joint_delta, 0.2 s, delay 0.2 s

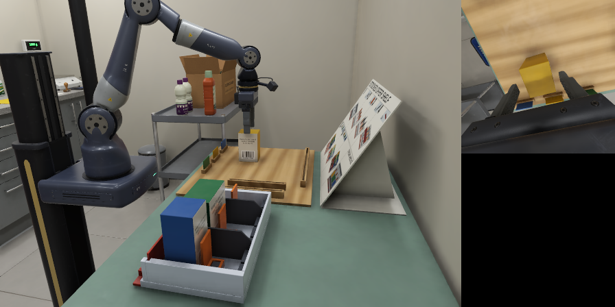R joints -20 32 80 0 68 20, 503 158 984, 0 0 -100, -1 -100 0, 78. Torso joints 480. Base. Camera 667 -911 1254, -20 93 -32, 98 20 -3

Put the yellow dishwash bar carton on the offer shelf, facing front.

R500523522500457500472
